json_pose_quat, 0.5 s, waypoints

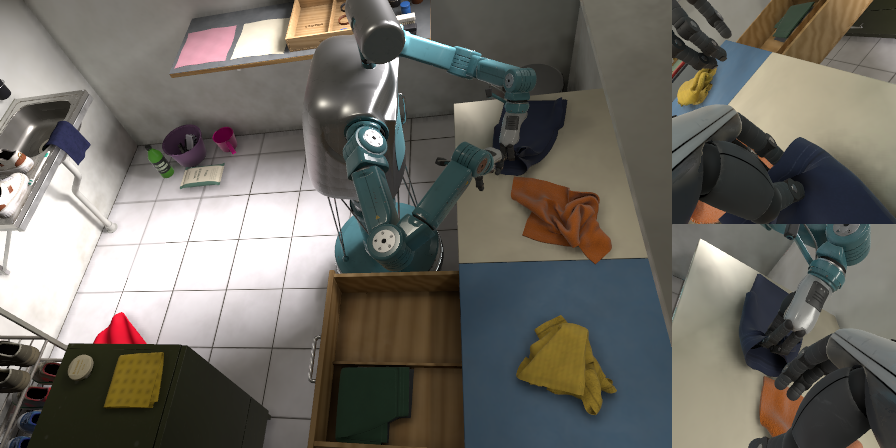R 408 -247 961, 1 0 -100, 54 84 0, 51, tips 15 14 125, 21 79 125, 4 80 125. L 474 -85 870, 0 2 -100, 21 98 1, 0, tips 17 -43 122, 21 -57 125, 2 -52 123. Base. Camera 355 -1178 2121, -25 55 -79, 97 10 -24
{"right": {"position": [0.408, -0.247, 0.961], "rotation": [0.003, 0.283, 0.959, 0.001], "gripper": 0.051, "thumb": [0.015, 0.014, 0.125], "index": [0.021, 0.079, 0.125], "middle": [0.004, 0.080, 0.125]}, "left": {"position": [0.474, -0.085, 0.870], "rotation": [0.002, -0.103, -0.995, -0.008], "gripper": 0.000, "thumb": [0.017, -0.043, 0.122], "index": [0.021, -0.057, 0.125], "middle": [0.002, -0.052, 0.123]}, "base": [0.000, 0.000, 0.000]}

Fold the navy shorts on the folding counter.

{"left": {"position": [0.475, -0.085, 0.884], "rotation": [0.002, -0.103, -0.995, -0.001], "thumb": [0.021, -0.077, 0.102], "index": [0.019, -0.029, 0.111], "middle": [0.005, -0.041, 0.118]}}
